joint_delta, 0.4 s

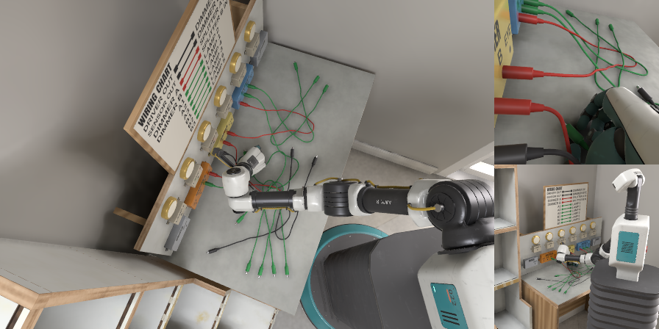R joints 26 17 53 -23 -96 146, 417 -515 776, 20 -30 -93, -84 -54 0, 9, tips 18 30 106, 18 65 108, 6 43 74, -10 40 66, -22 39 59. Torso joints 385. Base. Camera 403 -122 1985, 1 -29 -96, -99 15 -6

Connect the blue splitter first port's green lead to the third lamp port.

R500500496500502500494t500504500i501495500m500500500r500500499l500500500 B500500500
